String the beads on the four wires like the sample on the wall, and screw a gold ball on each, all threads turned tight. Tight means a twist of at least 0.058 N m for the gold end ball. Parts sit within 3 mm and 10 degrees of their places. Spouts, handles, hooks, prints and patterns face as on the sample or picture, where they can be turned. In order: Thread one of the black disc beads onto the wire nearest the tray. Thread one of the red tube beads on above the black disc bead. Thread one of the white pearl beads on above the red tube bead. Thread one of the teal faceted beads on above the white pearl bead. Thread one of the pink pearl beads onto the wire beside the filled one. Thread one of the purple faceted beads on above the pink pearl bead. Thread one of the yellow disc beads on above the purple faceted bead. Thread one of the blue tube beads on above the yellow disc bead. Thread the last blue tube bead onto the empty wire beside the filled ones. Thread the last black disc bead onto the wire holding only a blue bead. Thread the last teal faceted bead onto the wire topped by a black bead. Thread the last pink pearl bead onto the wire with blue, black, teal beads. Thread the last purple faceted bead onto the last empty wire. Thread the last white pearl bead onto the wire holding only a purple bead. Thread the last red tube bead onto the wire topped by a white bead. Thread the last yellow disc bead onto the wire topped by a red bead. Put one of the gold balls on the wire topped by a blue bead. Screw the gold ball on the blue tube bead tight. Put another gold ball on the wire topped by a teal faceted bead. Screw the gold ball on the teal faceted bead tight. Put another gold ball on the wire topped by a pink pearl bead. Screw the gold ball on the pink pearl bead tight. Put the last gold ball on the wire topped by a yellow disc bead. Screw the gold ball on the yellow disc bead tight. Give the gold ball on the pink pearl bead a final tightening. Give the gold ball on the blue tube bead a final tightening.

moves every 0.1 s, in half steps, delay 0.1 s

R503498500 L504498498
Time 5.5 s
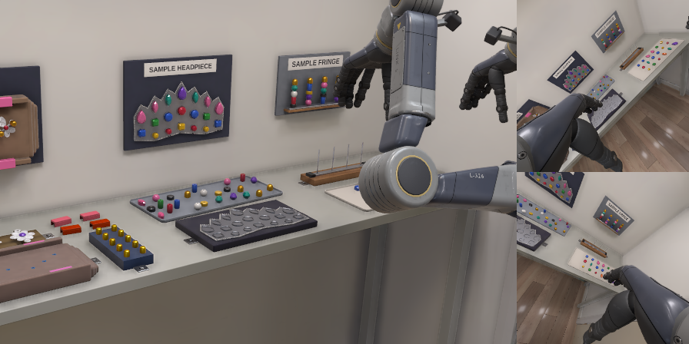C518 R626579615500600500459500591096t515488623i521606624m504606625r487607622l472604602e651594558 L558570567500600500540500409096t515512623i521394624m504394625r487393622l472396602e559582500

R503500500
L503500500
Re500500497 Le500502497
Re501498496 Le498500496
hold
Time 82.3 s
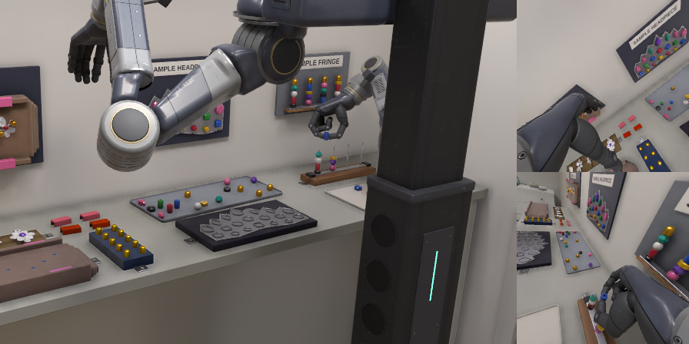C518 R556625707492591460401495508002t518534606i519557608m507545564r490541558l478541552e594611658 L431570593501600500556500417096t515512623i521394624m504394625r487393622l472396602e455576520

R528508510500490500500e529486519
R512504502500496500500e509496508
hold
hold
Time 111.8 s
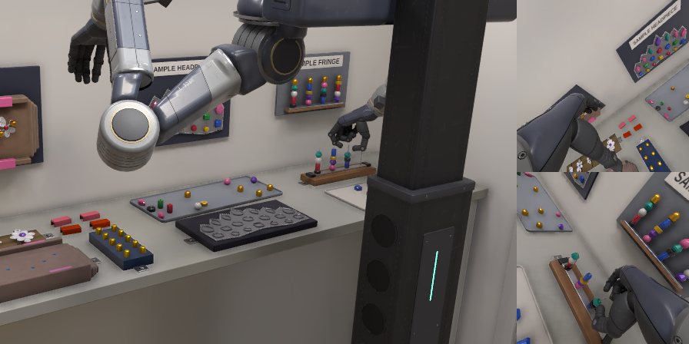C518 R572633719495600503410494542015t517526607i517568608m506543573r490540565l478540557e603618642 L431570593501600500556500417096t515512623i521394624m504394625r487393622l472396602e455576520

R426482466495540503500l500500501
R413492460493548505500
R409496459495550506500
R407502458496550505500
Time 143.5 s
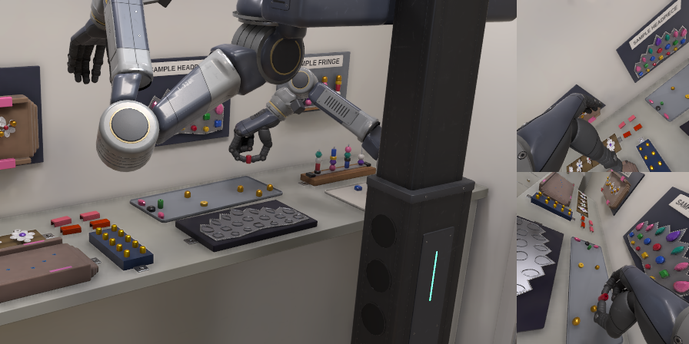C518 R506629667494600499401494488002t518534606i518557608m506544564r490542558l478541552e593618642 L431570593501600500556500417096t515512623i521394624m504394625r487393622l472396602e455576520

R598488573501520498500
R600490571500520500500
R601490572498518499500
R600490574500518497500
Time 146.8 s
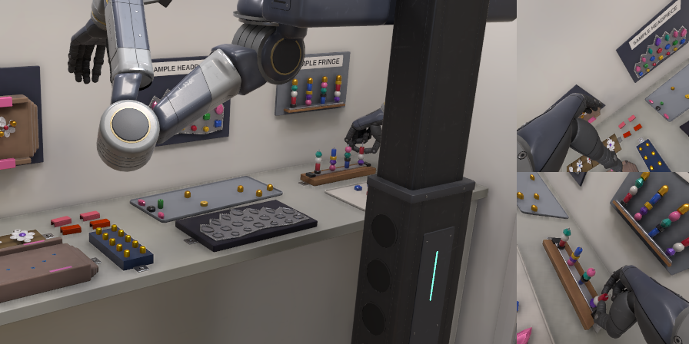C518 R583638727495600502409495540004t518532607i518559608m506544564r490542557l478541552e607615647 L431570593501600500556500417096t515512623i521394624m504394625r487393622l472396602e455576520

Rt500496500i499506500m500499504r500500503l500499503
Rt500499500m500500506r500499504
Rt500500499i500504500m500500506
Rt500499500i500503500m500500506l500500502
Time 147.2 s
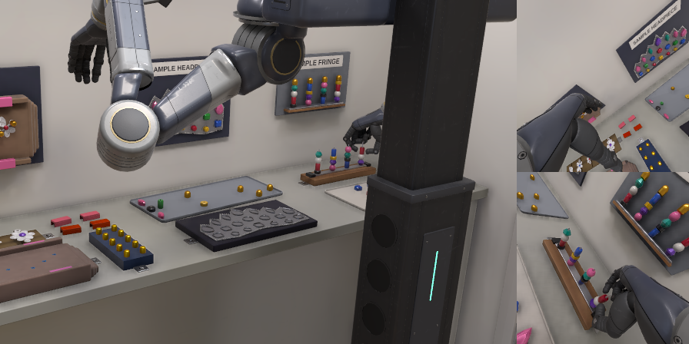C518 R583638727495600502409495540012t518527606i518565608m506544568r490541560l478540554e607615648 L431570593501600500556500417096t515512623i521394624m504394625r487393622l472396602e455576520

Rr500500502
Rl500500502
Rm500500501r500500502
R503498500r500500502l500500502
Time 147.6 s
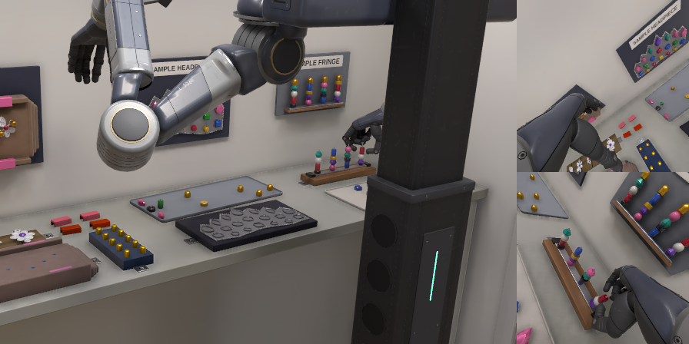C518 R583638727495600502409495541014t518527606i518567608m506544574r490541563l478540557e607615648 L431570593501600500556500417096t515512623i521394624m504394625r487393622l472396602e455576520

R503494500
R501482498r500500502
R500468497l501499502
R489462488500498500500
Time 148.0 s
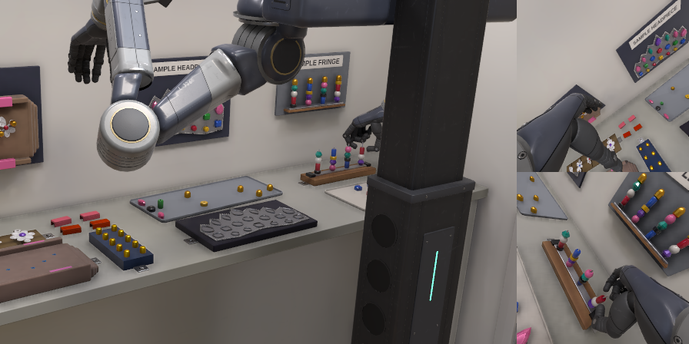C518 R583635727495600502409495541014t518526606i518567608m506544574r490541565l478540558e607615648 L431570593501600500556500417096t515512623i521394624m504394625r487393622l472396602e455576520

R473464477500496500500
R445474456499490502500
R422486437499486502500
R409496428500484500500
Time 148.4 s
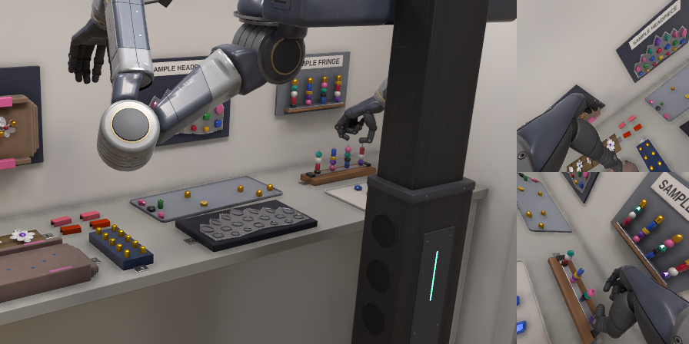C518 R574629720495600502407494536014t518526606i518567608m506544574r490541566l479539560e606616648 L431570593501600500556500417096t515512623i521394624m504394625r487393622l472396602e455576520

R406500426500484500500
R406502426500484500500
R407504427499484502500
R407506427499484502500
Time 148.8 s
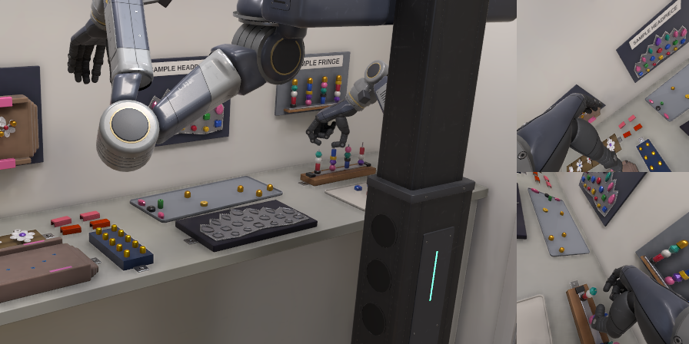C518 R553629703495600501403495524014t518526606i518567608m506544574r490541566l479539560e601619639 L431570593501600500556500417096t515512623i521394624m504394625r487393622l472396602e455576520

R406506426500484500500
R407506427500484500500
R407508427500484503500
R407510427500484503500
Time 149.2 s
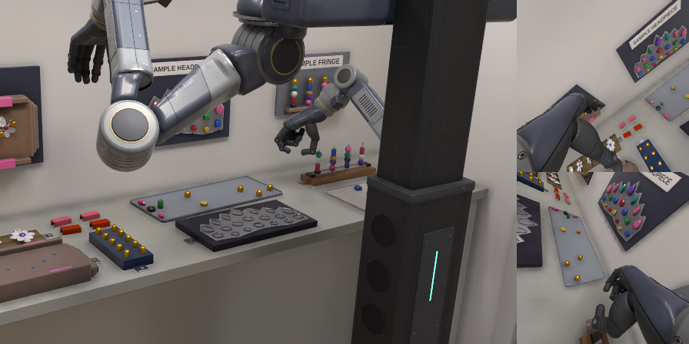C518 R532631687495600501401495512014t518526606i518567608m506544574r490541566l479539560e598620633 L431570593501600500556500417096t515512623i521394624m504394625r487393622l472396602e455576520

R409512425500484500500e497498510
R410514427500486500500
R409516428499486502500
R407516427500484503500
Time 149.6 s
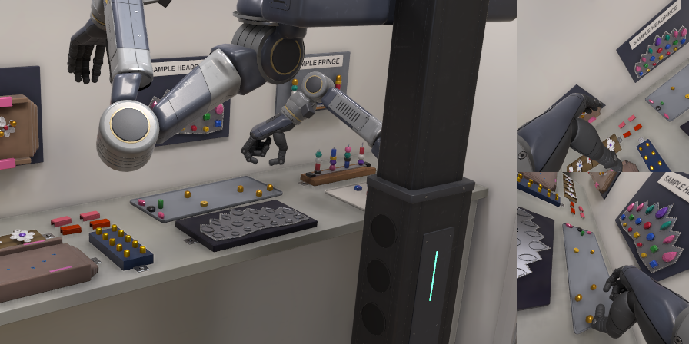C518 R511634670495600500400495500014t518526606i518567608m506544574r490541566l479539560e597620635 L431570593501600500556500417096t515512623i521394624m504394625r487393622l472396602e455576520

R409518428500484503500
R410522429499484502500
R412526431499486502500
R424528441500488503500
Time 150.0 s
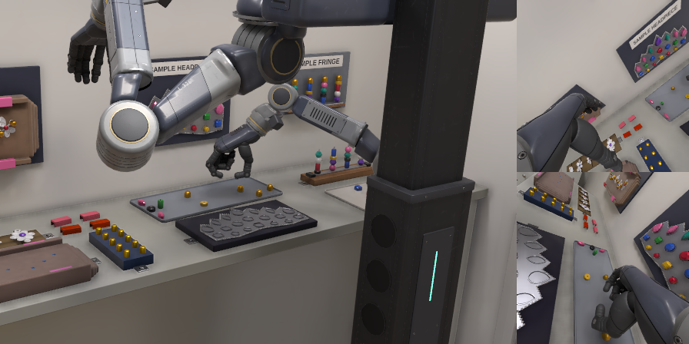C518 R490639654495600499401495488014t518526606i518567608m506544574r490541566l479539560e589617643 L431570593501600500556500417096t515512623i521394624m504394625r487393622l472396602e455576520

R441530455502490501500
R465526473500494503500
R486518488
R498510499
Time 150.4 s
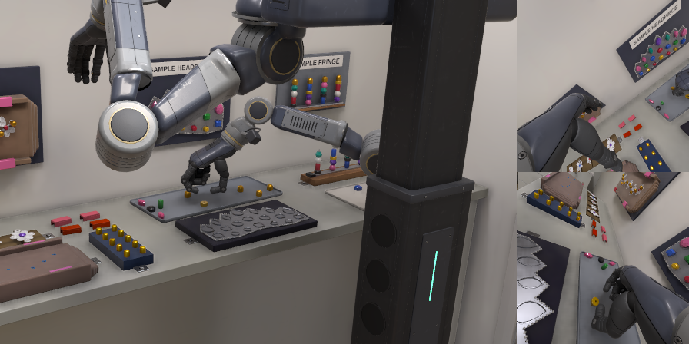C518 R479645645495600499402495481014t518526606i518567608m506544574r490541566l479539560e581615647 L431570593501600500556500417096t515512623i521394624m504394625r487393622l472396602e455576520

R502502501500500500500
hold
hold
hold
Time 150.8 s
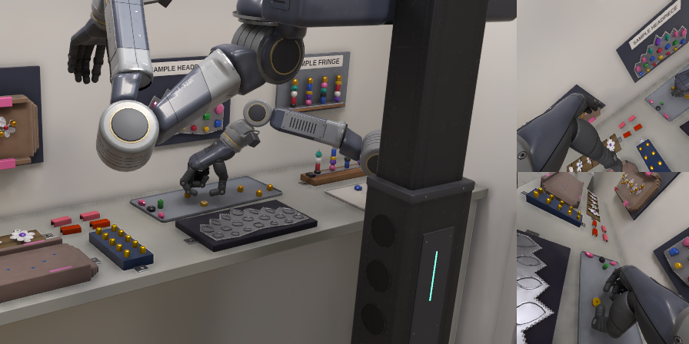C518 R478646645495600499402495481014t518526606i518567608m506544574r490541566l479539560e581615647 L431570593501600500556500417096t515512623i521394624m504394625r487393622l472396602e455576520

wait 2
R503510500
R503522500
R504526501
R503522500t500504500i500496500
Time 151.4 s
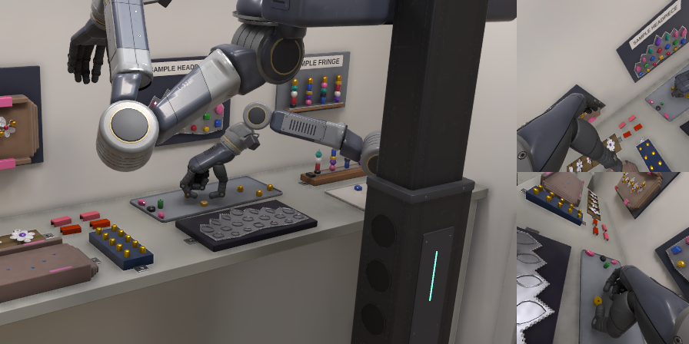C518 R478648645495600499402495481014t518526606i518567608m506544574r490541566l479539560e581615646 L431570593501600500556500417096t515512623i521394624m504394625r487393622l472396602e455576520

R503516500t500505500i500495500
R503508500i500495500
Ri501495500
Rt500502500i501495500
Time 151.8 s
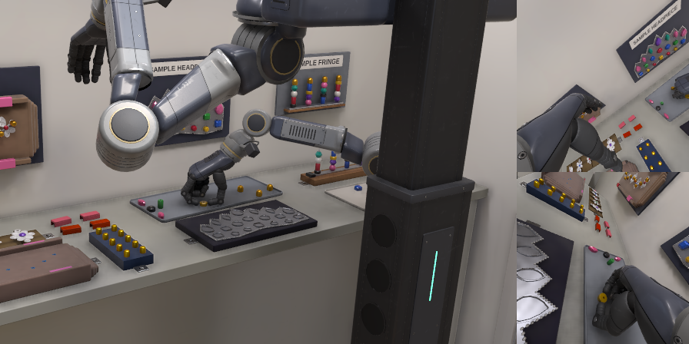C518 R478652645495600499402495481008t518530606i518563608m506544574r490541566l479539560e582615645 L431570593501600500556500417096t515512623i521394624m504394625r487393622l472396602e455576520

Rt500502500i501495500
Rt500499499i500499499
Rt500502498i500497497m500500498r500500498l500500498
Rm500500497r500500497
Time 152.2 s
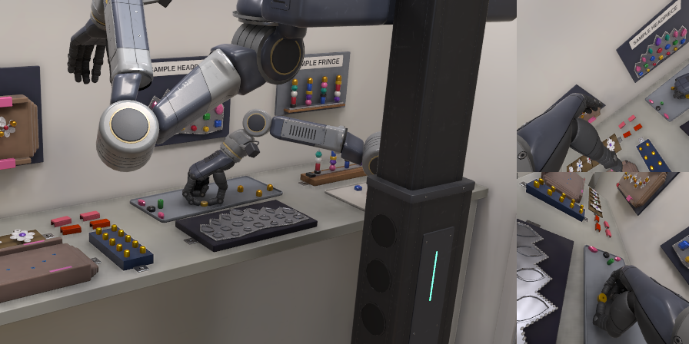C518 R478652645495600499402495481006t518531607i518560609m506544574r490541566l479539560e582615645 L431570593501600500556500417096t515512623i521394624m504394625r487393622l472396602e455576520

R503496500t500504499i500496499m500500497l501500497
R504478501m500500497r500500497
R512458508m500500497r499500497l501501498
R541444529500506500500i501496498m500500497l500500498
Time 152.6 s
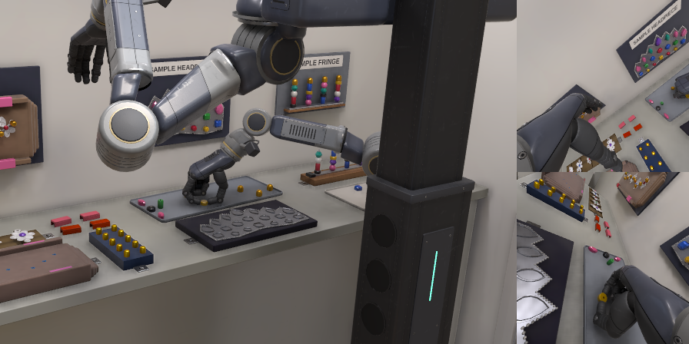C518 R479650645495600499402495481005t518532606i518560608m506544570r491541563l479539557e582615646 L431570593501600500556500417096t515512623i521394624m504394625r487393622l472396602e455576520

R570440551500512500500m500500497r500500497l500500498
R588448564500514500500m500500497l500500498
R595458570500514500500
R598466573500514500500m500501498r500501498l500501498
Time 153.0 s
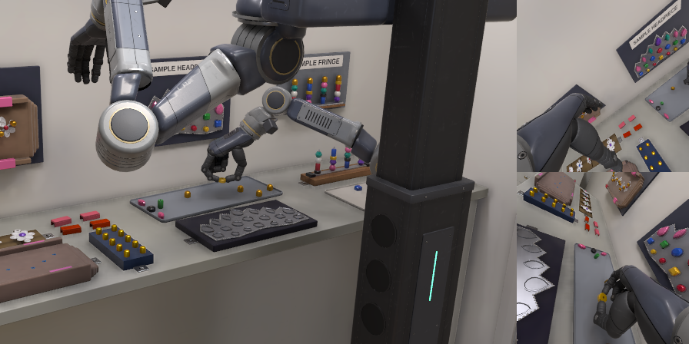C518 R491638655494600500401494489005t518532606i518560608m506544567r490540559l479540554e589618642 L431570593501600500556500417096t515512623i521394624m504394625r487393622l472396602e455576520

R598472573500516500500
R600476574500516497500
R601478575500516497500
R601482575500516500500e518500494
